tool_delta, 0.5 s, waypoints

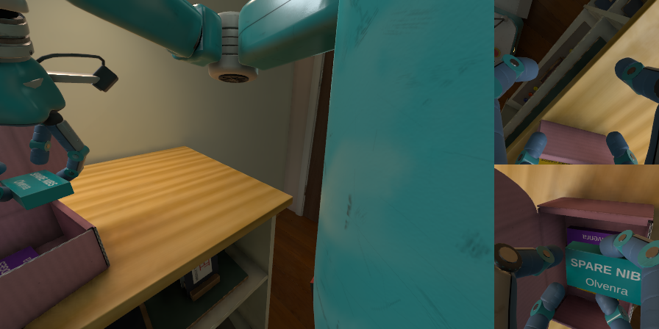R -253 84 191, -36 91 21, 20 29 -93, 42, tips 0 -23 122, 33 0 123, 0 32 123, -23 0 121. L -374 103 -119, -11 99 4, -77 -6 -63, 80, tips 0 47 123, 47 0 123, 0 -47 123, -46 0 123. Base. Head -60 22. Camera 240, 0 38 93, 100 0 0

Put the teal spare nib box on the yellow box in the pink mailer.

R503498500500500501485t500500499i493500498m500493498r500500500 L497497500500500501500t500500500i500500500m500500500r499500500 B502501497 E525501
